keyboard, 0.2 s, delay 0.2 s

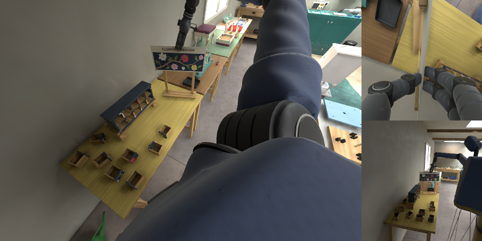R -15 388 968, -31 95 3, -10 0 -99, 0, tips 0 -10 176, 15 10 177, -15 10 178. Base. Camera 865, 0 80 60, 100 0 0

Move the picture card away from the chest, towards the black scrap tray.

> f7 w2
